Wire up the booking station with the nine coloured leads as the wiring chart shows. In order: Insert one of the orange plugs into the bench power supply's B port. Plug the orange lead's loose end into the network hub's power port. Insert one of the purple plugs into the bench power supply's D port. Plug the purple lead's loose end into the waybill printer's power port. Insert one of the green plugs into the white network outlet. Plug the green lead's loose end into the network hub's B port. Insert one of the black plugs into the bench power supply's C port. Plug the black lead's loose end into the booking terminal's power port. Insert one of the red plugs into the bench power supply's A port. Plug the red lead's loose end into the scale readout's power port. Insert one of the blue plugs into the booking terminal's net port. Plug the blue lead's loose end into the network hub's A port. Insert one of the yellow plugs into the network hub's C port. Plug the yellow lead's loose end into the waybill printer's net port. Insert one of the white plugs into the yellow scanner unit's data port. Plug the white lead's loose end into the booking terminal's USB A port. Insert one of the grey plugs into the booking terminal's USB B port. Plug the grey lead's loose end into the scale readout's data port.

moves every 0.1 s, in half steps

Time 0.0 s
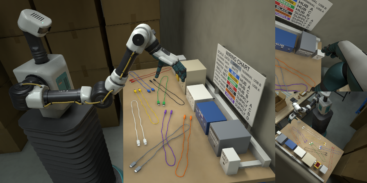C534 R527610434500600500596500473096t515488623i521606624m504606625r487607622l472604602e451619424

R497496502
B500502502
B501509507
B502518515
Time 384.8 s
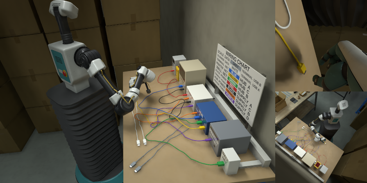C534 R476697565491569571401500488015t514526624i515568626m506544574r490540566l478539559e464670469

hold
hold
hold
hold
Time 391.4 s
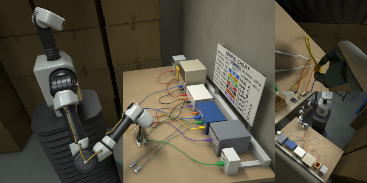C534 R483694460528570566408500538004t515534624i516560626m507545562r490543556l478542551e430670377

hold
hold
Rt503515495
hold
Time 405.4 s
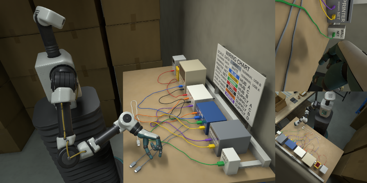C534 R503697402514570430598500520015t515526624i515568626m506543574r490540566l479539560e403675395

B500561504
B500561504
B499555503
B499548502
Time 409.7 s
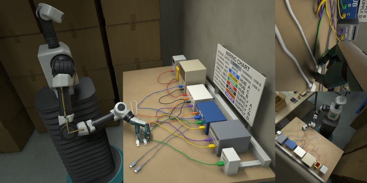C534 R491710437512569429599499516005t515532624i515562626m506543574r490540566l479539560e388681437

Rt501511497i502486496m500500499r500500499l500500499
Rt503522492i505475490m500500497r500500497l501500497
Rt504530487i506468485
Rm500500497r500500497l501501497
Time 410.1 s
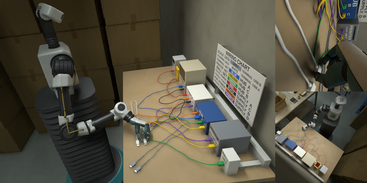C534 R491710437512569429599499516003t515534624i515560626m506544572r490540563l479539557e388681437

Rm500500497r500500497l501501497
Rm500500497
Rm500500497r500500497l500500498
R498502501500500503500
Rm500500497r500501497l500500498
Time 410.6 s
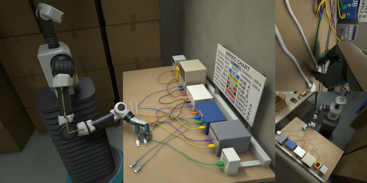C534 R491710437512569429599499516002t515535624i516560626m506544568r490540559l479540554e388681437

hold
hold
R498488501m500500497r500501498l500501499
R500472503
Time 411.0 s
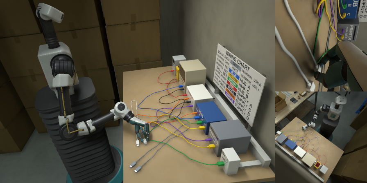C534 R490709437511569429599500516002t515535624i516560626m506544565r490541557l479540552e388681437

R510452513500494500500t503525490i505472488l500501499
R524444530500486500500t502517494i503480492m500501498r499501499l500501499
R542450556500476500500t501513496i502484494
R558462576500466500500t502513496r499502499
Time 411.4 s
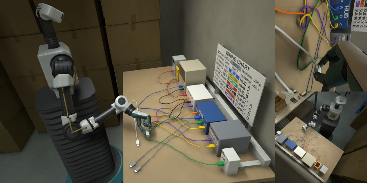C534 R497699444520570431596500528004t515533624i516560626m507545562r490542556l478542551e393681438

R570474588500460500500i503485495
R570480588500458500500t502518494i503483494r500501500
R570484588500458500500t503521492i504480492
R568486586500458500500t503523491i504477490
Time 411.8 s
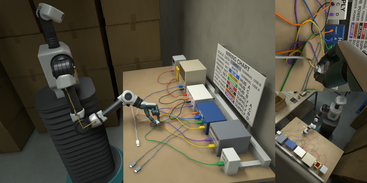C534 R512696462538569439584501554003t515534624i517560626m507545562r490543556l478542551e402687454

R571486587500458500500t504526489i504474488
R571486587502458499500t504528488i505471486m500500501
R570486588502456499500t504529488i506470486
R568486586502456499500
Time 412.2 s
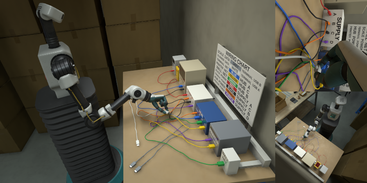C534 R527693480555569453565500576003t515534624i516559626m507545563r490543556l478542551e414687466

R570486585500458500500t504529487
R571486587500458500500
R571486587500456500500
R569486583503458500500
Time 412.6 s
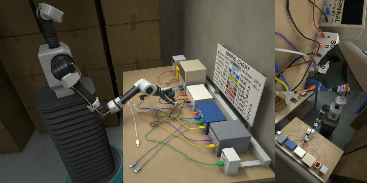C534 R541691496565569468543501590003t515534624i516559626m507545563r490543556l478542551e428682475

R564486577503460500500
R557488569500464500500
R545490554500472500500
R530492538500480500500
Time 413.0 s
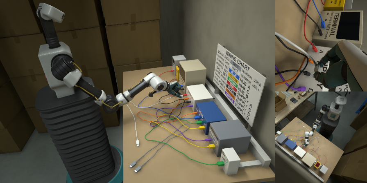C534 R554689512571569486518501598003t515534624i516560626m507545563r490543556l478542551e441673482

R513494520
R503494508502496499500t504525490i505473488
Rt503517494i504481493m500500499
R497496500t502513496i502485495
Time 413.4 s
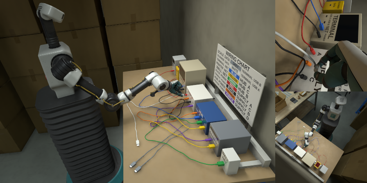C534 R556689514571569489515500599003t515534624i517560626m507545563r490543556l478542551e444671483

hold
hold
hold
R494496499
hold
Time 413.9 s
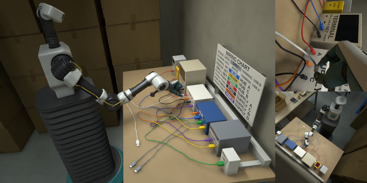C534 R556689514571569489515500599004t515533624i515560626m507545562r490543556l478542551e444672483

hold
hold
hold
B503506504
B508517512
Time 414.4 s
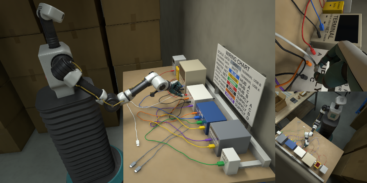C534 R555689513571569489515500599004t515533624i515560626m507545562r490543556l478542551e444672484

B513531521
R498496514498500501500 B518542529
B522551535
B524556538
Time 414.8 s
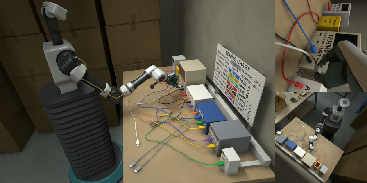C534 R555689547572569495507500600004t515533624i515560626m507545562r490543556l478542551e446672508

B523558539
B522555538
B520549534
B517540528
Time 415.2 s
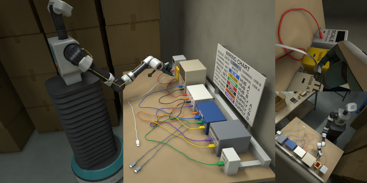C534 R551689592572570503496500600004t515533624i515560626m507545562r490543556l478542551e447672540

B512528520
B507515510
hold
hold
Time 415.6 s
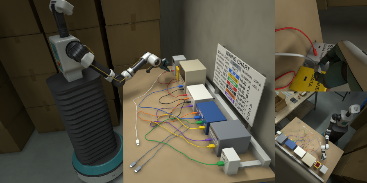C534 R548689608572570505492501600004t515533624i515560626m507545562r490543556l478542551e446672552

hold
hold
hold
hold
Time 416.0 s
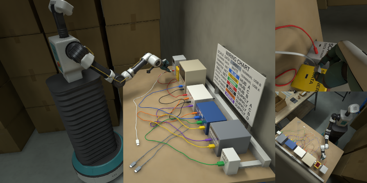C534 R548689607572570505492500600004t515533624i515560626m507545562r490543556l478542551e446672552

hold
hold
hold
hold
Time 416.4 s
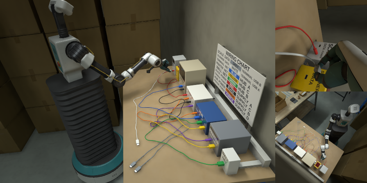C534 R548689607572570505492500600004t515533624i515560626m507545562r490543556l478542551e446672552

hold
hold
hold
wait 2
R504514499501502502500
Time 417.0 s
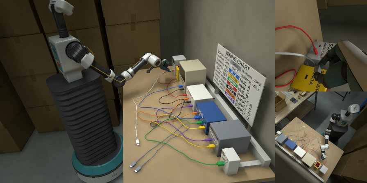C534 R548689607572570505492500600004t515533624i515560626m507545562r490543556l478542551e446672552

R514532499
R523546497501502502500
R526546497502502503500
R524536499
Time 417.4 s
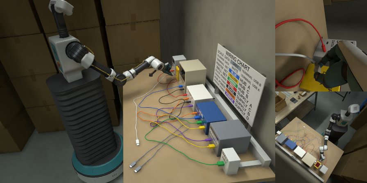C534 R553698606570571505494499600004t515533624i515560626m507545562r490543556l478542551e449670552

R518520501501502502500t503518494i503482493m500500501
R510504503t503521493i504480492
Rt502515495i502485495
Ri502486495
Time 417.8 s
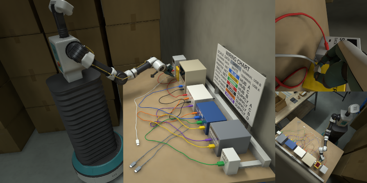C534 R556701606570572505495498600004t515533624i516560626m507545563r490543556l478542551e451667553

R497496500
hold
hold
R503498500499500498500
R506498501
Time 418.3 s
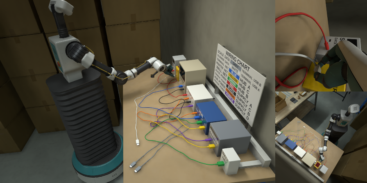C534 R556701606570571505495499600004t515533624i515560626m507545563r490543556l478542551e451667553

R506496501
R504496502
R503496500
R506496501
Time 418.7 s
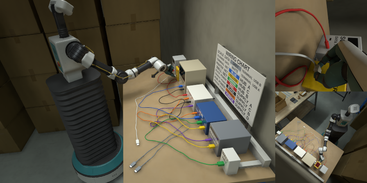C534 R558701606570571505494499600004t515533624i515560626m507545563r490543556l478542551e452666554

R507494499
R507496499t502517494i503482493
Rt502520493i504479492
R504496499t501523491i504477490
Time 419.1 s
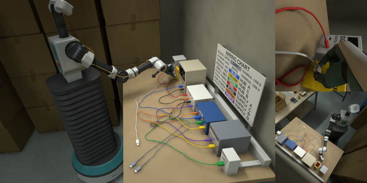C534 R558701607570572505494499600003t516534624i516560626m507545563r490543556l478542551e453664554

Rt501526490i504474489
Rt501528488i501472486
Rt502530487i499471486
Rt504529487
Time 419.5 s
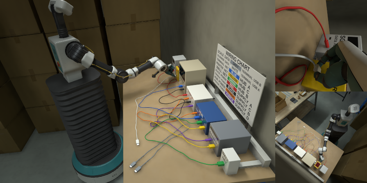C534 R558701606570572505495499600003t515534624i517559626m507545563r490543556l478542551e453664554

hold
hold
hold
R504496499t504532485i506467483
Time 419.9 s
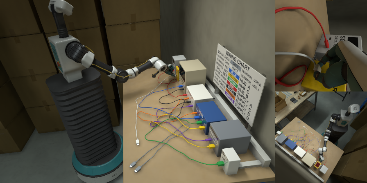C534 R558701607570572505494499600003t516535624i516560626m507545563r490543556l478542551e454664554

R507496499499502498500t504534483i507465481
R510496500
R512494498
R513494497
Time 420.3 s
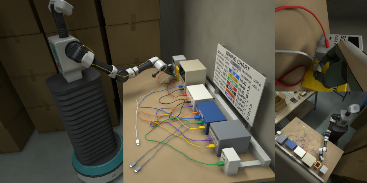C534 R559701607569572504495499600002t517535624i515560626m507545563r490543556l478542551e454663555

R516494498
R516496498t501533484
R518496496
R518496496
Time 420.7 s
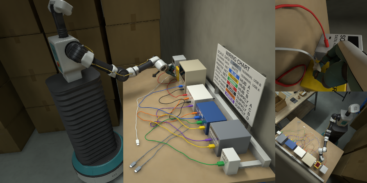C534 R560701607569572504495499600002t519535624i515560626m507545563r490543556l478542551e455662556

R519496498
hold
R503496498502500499500t499533484i508464481
R493496498
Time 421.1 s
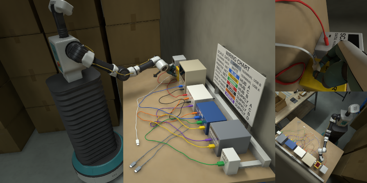C534 R562701607570572505495499600002t519535624i516560626m507545563r490543556l478542551e456661556

R485496497
R483498498499502498500
Rt501533484i508463480
hold
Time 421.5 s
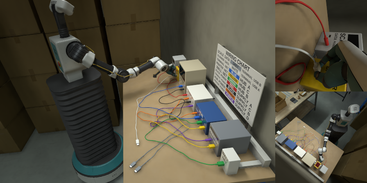C534 R561701606570571504496499600002t515535624i515560626m507545563r490543556l478542551e454664555

hold
hold
R487496500
R484496500
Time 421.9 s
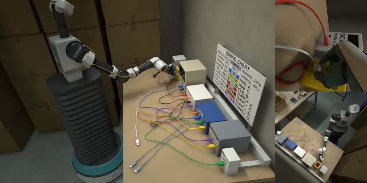C534 R561701606571571504496499600002t515535624i515560626m507545563r490543556l478542551e454664555

R473496498
R463496499
R466494499
hold
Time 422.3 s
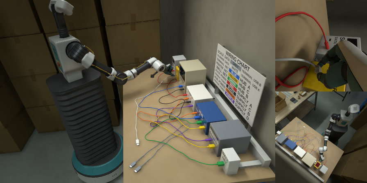C534 R556701606570571504496499600001t506536623i516559626m507545563r490543556l478542551e450668553

Rt511526489i506470485m500500499
R501500502t513518494i503479491m500501499r500501499l500501499
Rt515514496i502483493r500500499
Rt515516496i503484494
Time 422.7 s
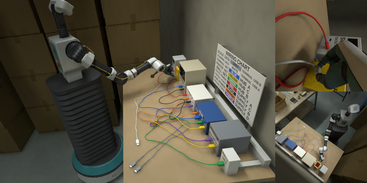C534 R556701606570571504496499600004t512533624i516559626m507546562r490543555l478543550e451667553

Rt510518494l500500501
hold
Rt502519494m500499501r500500501
hold
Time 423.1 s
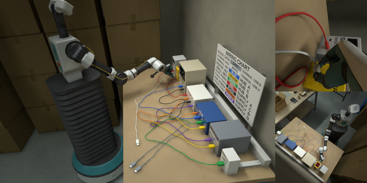C534 R556701606570571504496499600005t516532624i516559626m507545562r490543555l477542551e451668553

R496496501505504496500
R490498500508510488500
R484500500514514482500
R482498499514516479500t502521493i503482493
